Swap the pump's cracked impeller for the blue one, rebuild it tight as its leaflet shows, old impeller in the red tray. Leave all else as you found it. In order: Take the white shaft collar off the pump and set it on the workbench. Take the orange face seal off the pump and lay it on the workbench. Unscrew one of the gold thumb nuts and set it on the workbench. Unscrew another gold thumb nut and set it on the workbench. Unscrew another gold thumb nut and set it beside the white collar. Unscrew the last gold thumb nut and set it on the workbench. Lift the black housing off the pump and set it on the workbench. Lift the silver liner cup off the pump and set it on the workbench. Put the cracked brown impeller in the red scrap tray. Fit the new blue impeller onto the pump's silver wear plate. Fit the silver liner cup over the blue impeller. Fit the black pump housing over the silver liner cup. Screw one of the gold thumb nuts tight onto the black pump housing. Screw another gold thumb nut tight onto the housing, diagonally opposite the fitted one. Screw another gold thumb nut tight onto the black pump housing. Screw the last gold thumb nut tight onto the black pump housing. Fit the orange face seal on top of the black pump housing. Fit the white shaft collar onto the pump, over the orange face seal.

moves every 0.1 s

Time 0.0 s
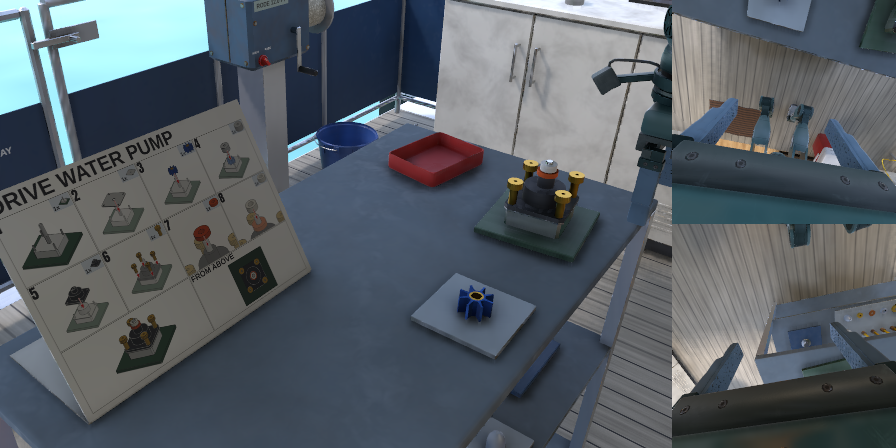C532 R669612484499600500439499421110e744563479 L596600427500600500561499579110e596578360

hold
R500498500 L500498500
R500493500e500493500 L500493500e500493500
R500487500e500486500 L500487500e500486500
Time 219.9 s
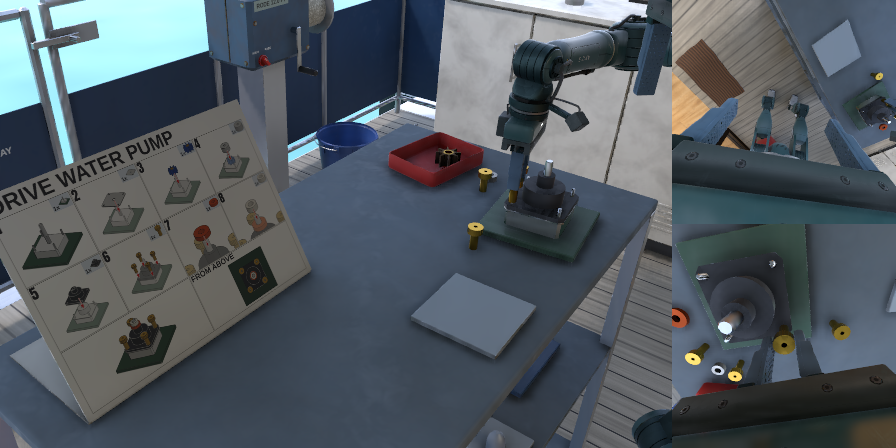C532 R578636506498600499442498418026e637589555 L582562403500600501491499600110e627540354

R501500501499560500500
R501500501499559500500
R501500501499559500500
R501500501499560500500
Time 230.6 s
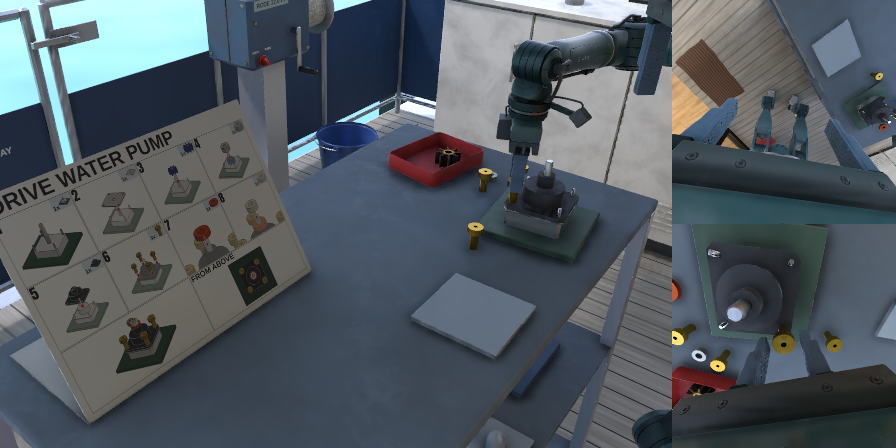C532 R578637506498600498486498401038e637589555 L582562403500600500491500600110e627540354

R500500500501445500478
R500500500500465500500
R500500500500487500500
hold
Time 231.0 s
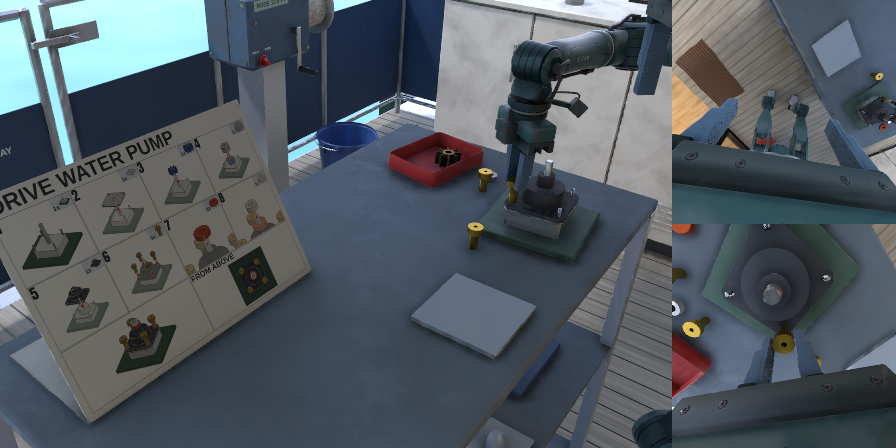C532 R578637506499600498529499404026e637589555 L582562403500600500491500600110e627540354

R500500499500504500500
R500500499500525500500
R500500499500548500500
R500500499499558500500
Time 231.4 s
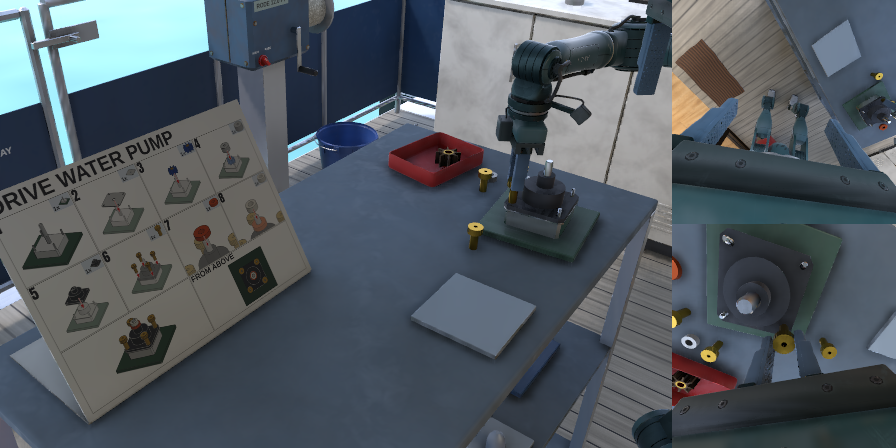C532 R578637506498600499481498402026e637590555 L582562403500600500491500600110e627540354

R500500499499560500500
R500500499499559500500
R500500499499559500500e501499501
R500500499499560500500
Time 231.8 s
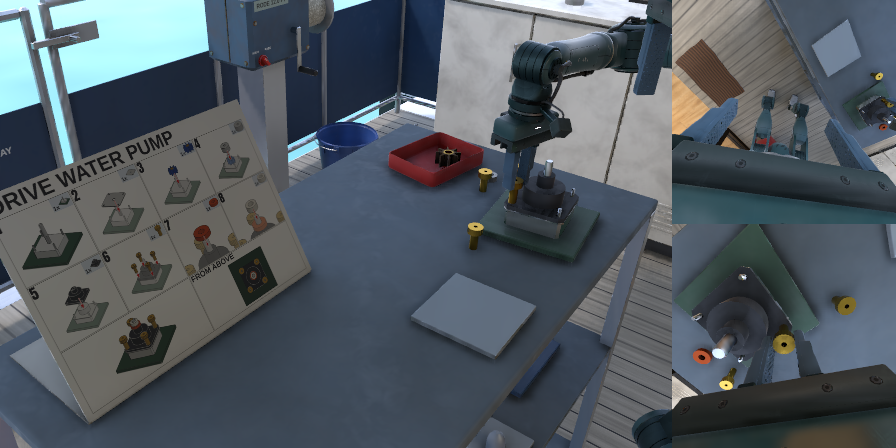C532 R578637506498600499412498453026e637590555 L582562403500600500491500600110e627540354

R500500500499560500500
R500500500499560500500
R501500500499560500500
R501500500499560500500
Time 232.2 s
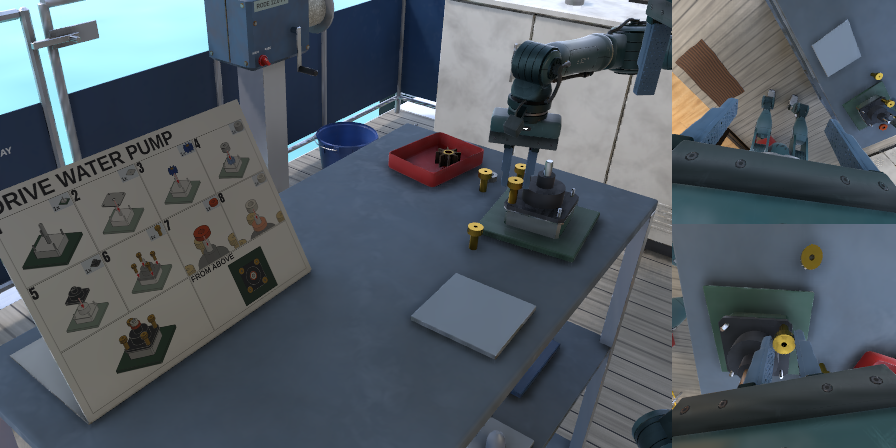C532 R578637506499600499408499539026e636591555 L582562403500600500491500600110e627540354

R501500499499560500500
R501500499500560500500
R501500499500560500500
R501500499499560500500e500500500
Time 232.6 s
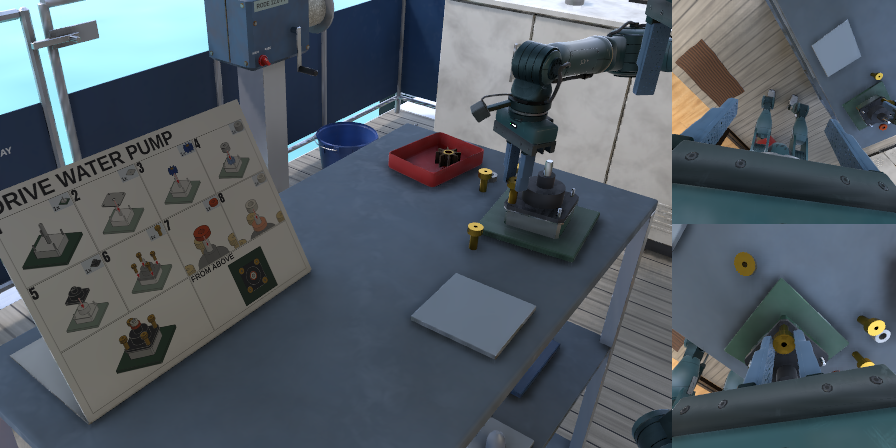C532 R578637507498600499474500596026e637592554 L582562403500600500491500600110e627540354

R501500499499559500500
R501500499499559499500
R501500499499559499500
R501500499499560500500
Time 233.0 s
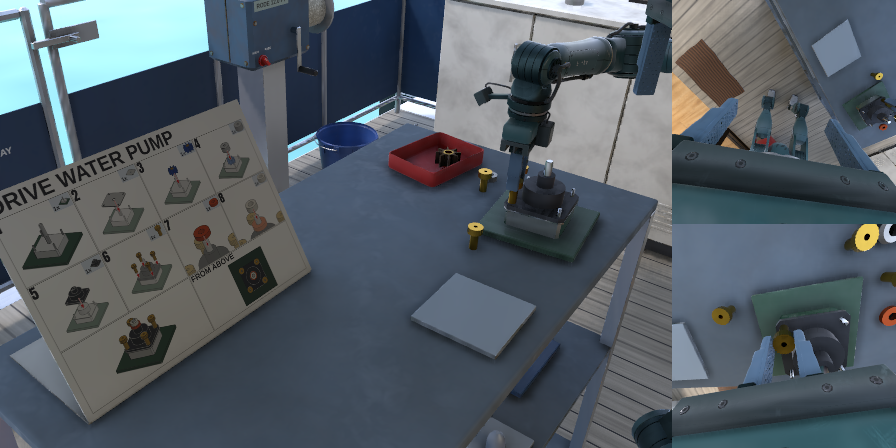C532 R578637507499600499559501581026e636593554 L582562403500600500491500600110e627540354

R501500499499560500500
R501500499499559500500
R501500499498560500500e501499501
R501500499498560500500
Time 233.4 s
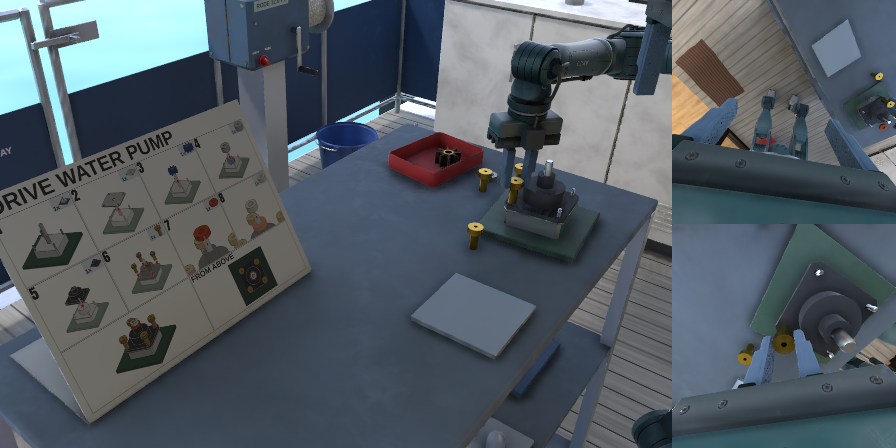C532 R578637507499600499600501505026e637594554 L582562403500600500491500600110e627540354

R501500499499556500500
R501500499500535500500
hold
hold
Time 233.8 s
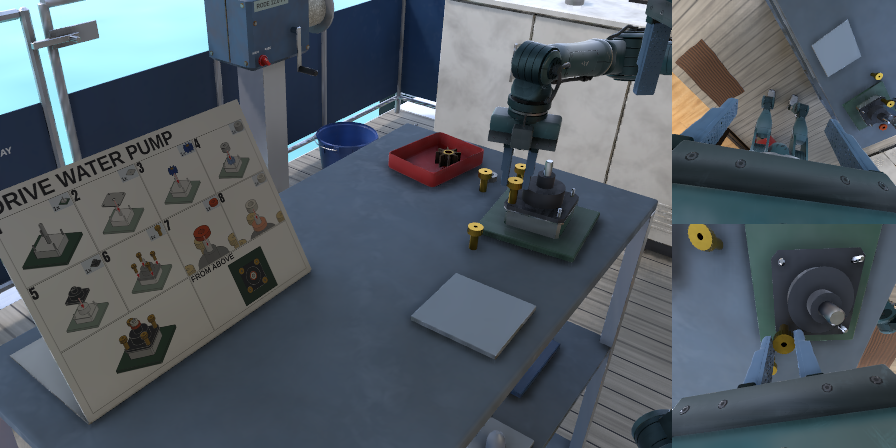C532 R578637507499600499593501463026e637594554 L582562403500600500491500600110e627540354

hold
R501500499500475500512
R501500499500450500500
R500500499500440500500
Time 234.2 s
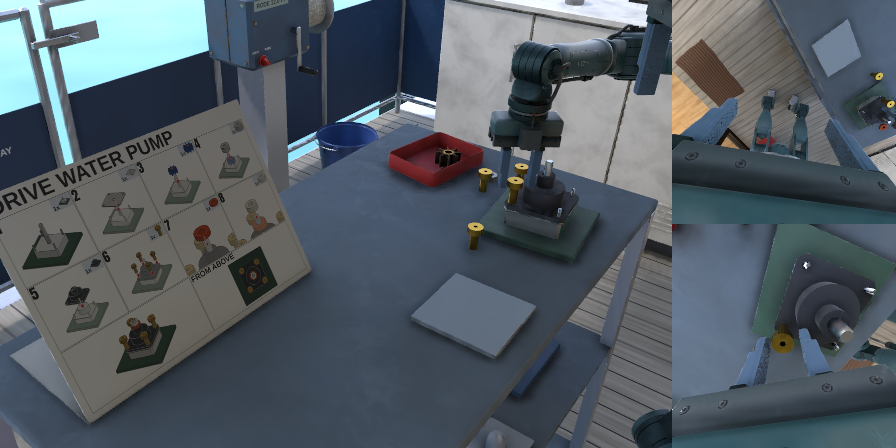C532 R578637506499600498600501510038e637594554 L582562403500600500491499600110e627540354

R499500500500440500500
R500500500500441501500
R500500501501440501500
R500500501501440501500
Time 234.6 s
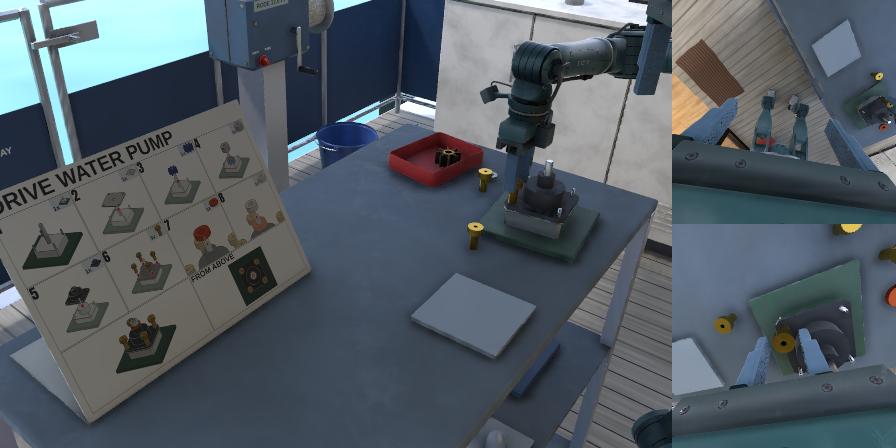C532 R578637506499600499554502584038e637593554 L582562403500600500491500600110e627540354

R500500500500440500500
R500500500500440500500
R500500500501441501500
R500500500501441501500
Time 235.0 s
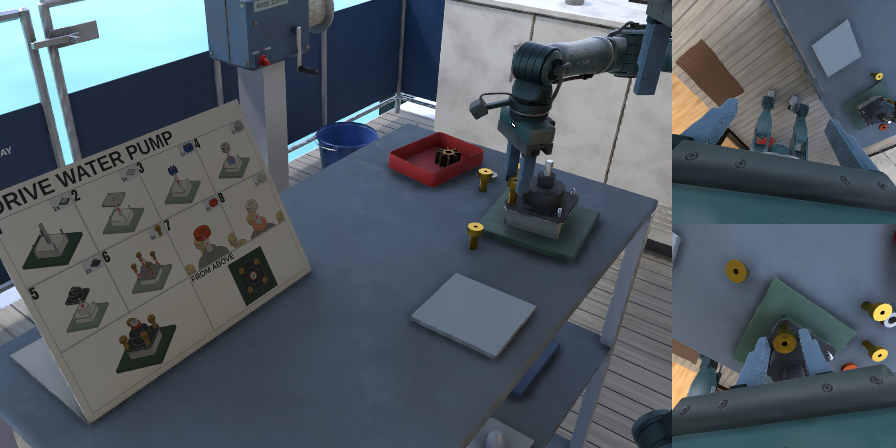C532 R578637506498600499469500595038e637593554 L582562403500600500491500600110e627540354

R500500500500440500500e500494501
R500500500500440500500
R500500500500441500500
R500500500501441500500
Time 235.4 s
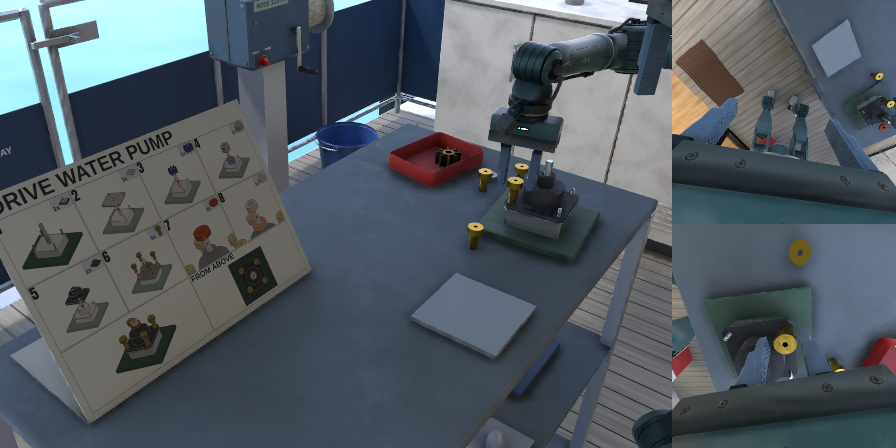C532 R578637506499600499406499535038e637591555 L582562403500600500491500600110e627540353

R499500500501440500500
R500500500500440500500
R500500500500441500500
R500500500500440500500
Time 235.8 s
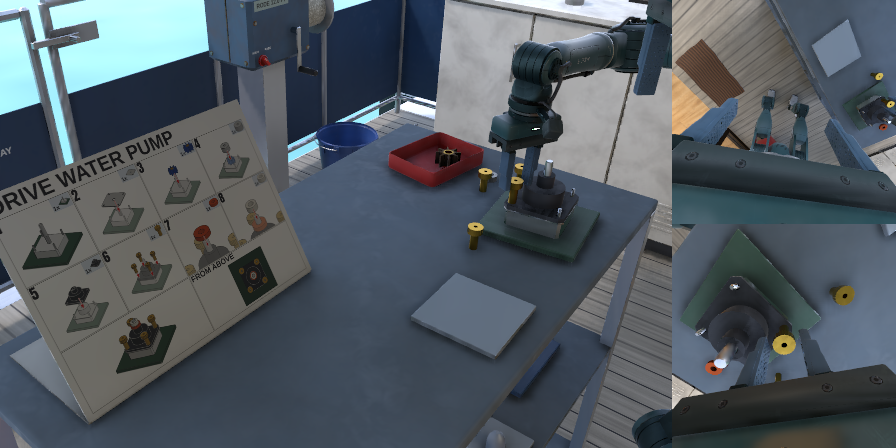C532 R578637506498600499414498448038e637590555 L582562403500600500491500600110e627540353

R500500500500440500500
R500500500500440501500
R500500500500441501500
R500500500501440500500
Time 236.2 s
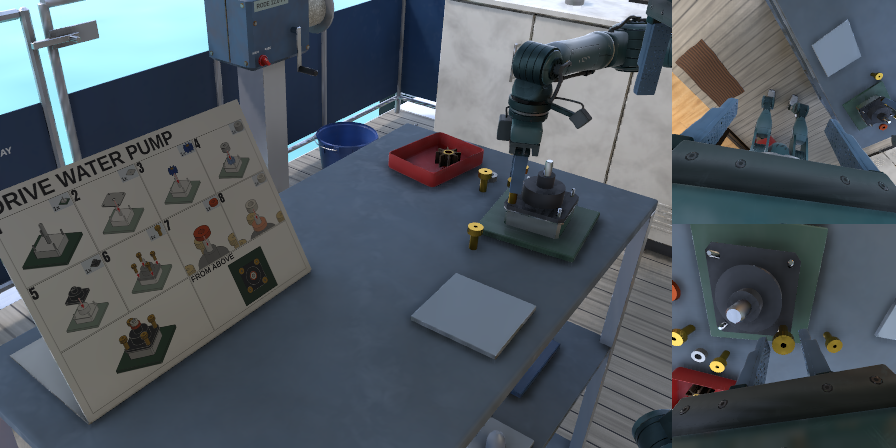C532 R578637506498600498487498401038e637590555 L582562403500600500491500600110e627540353

R500500500501444500478
R500500500500465500500
R500500501500488500500
hold
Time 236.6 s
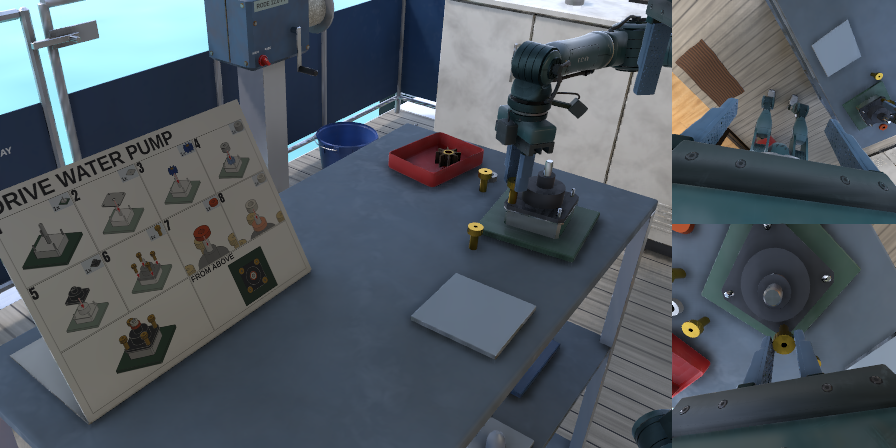C532 R578637507499600498529499404026e637590555 L582562403500600500491500600110e627540353

R500500499500504500500
R500500499500525500500
R500500499500547500500e499497500
R500500499500558500500
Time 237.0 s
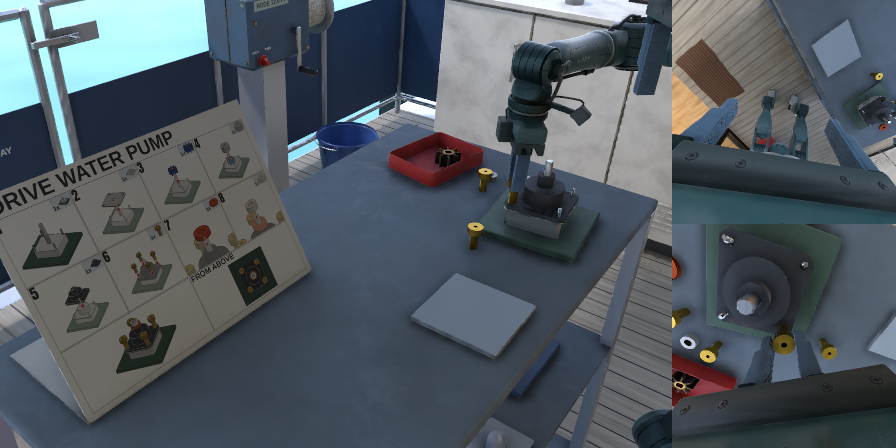C532 R578637506498600499483498402026e637589555 L582562403500600500491500600110e627540354

R500500499499559500500
R500500500499560500500
R500500500499560500500
R500500500499560500500
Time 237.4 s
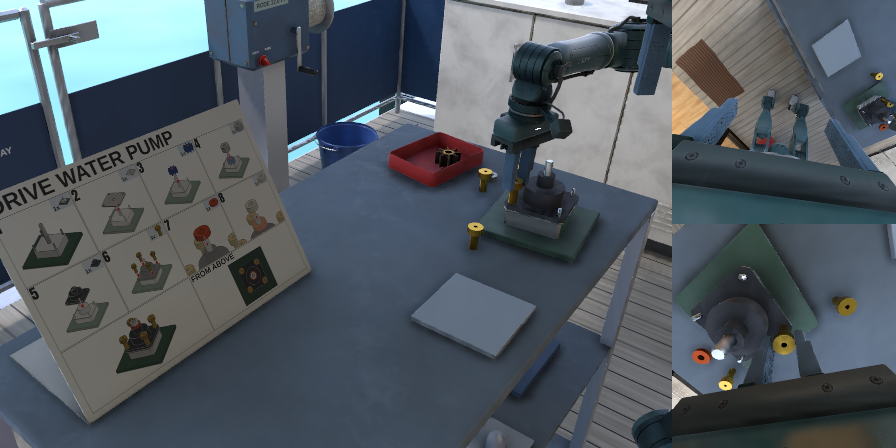C532 R578637506498600499412498452026e637590555 L582562403500600501491499600110e627540354

R500500500499560500500
R500500500499560500500
R500500500499560500500
R501500500499559500500
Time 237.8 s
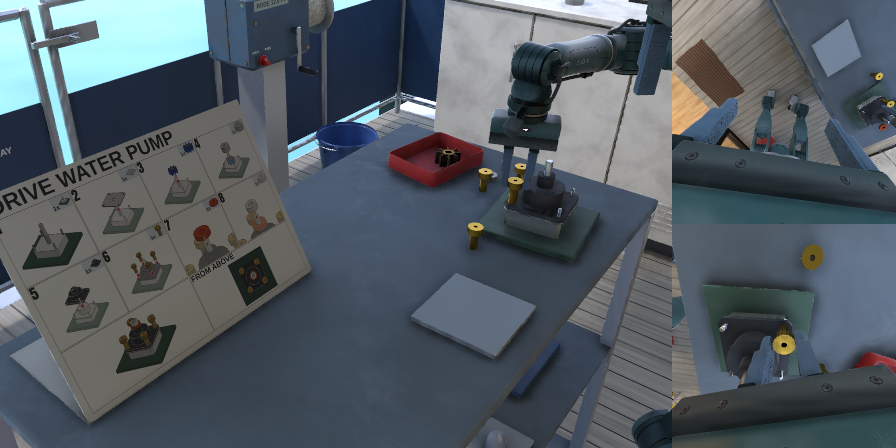C532 R578637506499600499408499539026e636591555 L582562403500600500491500600110e627540354

R501500500499560500500
R501500500499560500500
R501500500499560500500e500499500
R501500499499559499500
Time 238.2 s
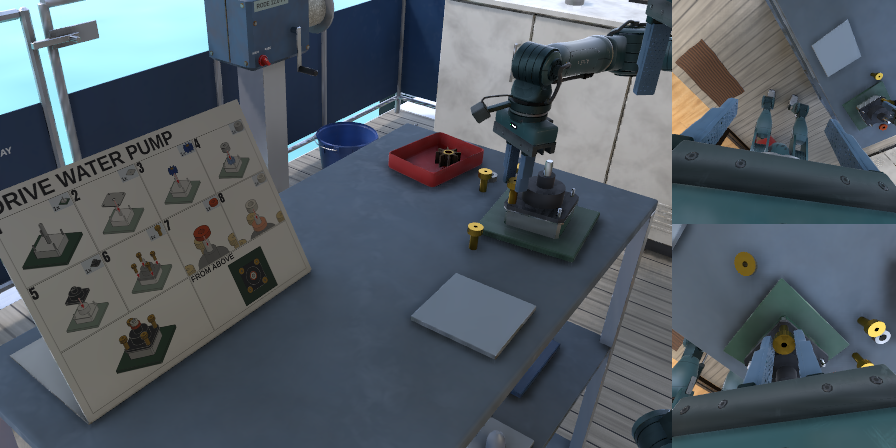C532 R578637506498600499473500596026e637592555 L582562403500600500491500600110e627540354

R501500499499559499500
R501500499499560499500
R501500499499560500500
R501500499499560500500
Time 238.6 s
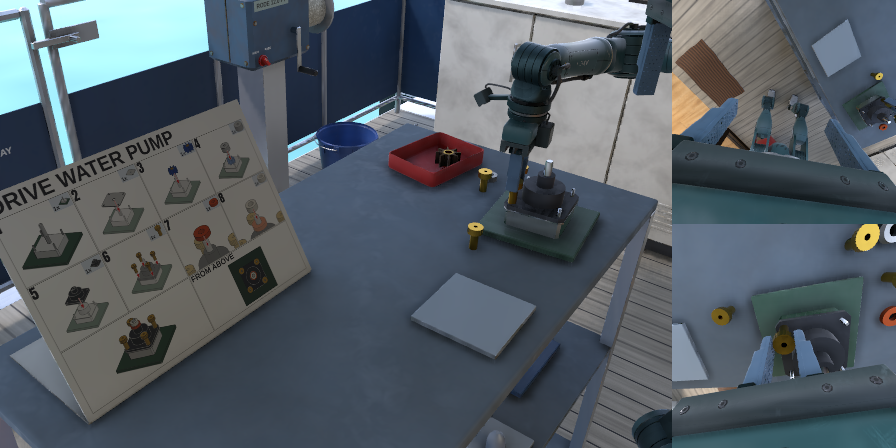C532 R578637507499600500558501581026e636593554 L582562403500600500491500600110e627540354

R501500499499559500500
R501500499498559500500
R501500499498560500500
R501500498499560500500e501500501
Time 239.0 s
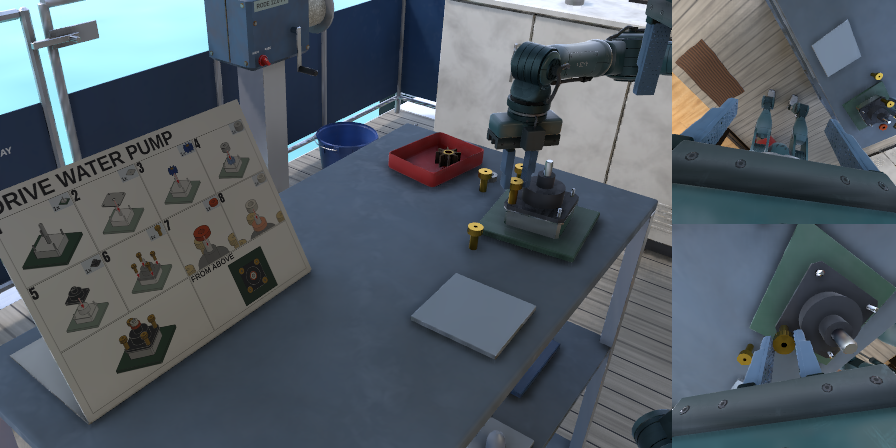C532 R578637507499600499600501505026e637594554 L582562403500600500491500600110e627540354

R501500498499555500500
R501500498499535500500
hold
hold
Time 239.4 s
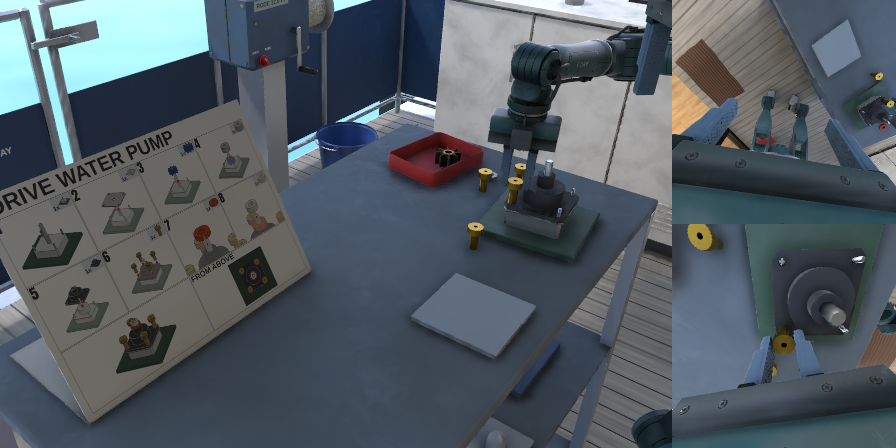C532 R578637507499600499593501464026e637594554 L582562403500600500491500600110e627540354

hold
R501500499500475500512
R501500499500450500500
R500500499500440500500
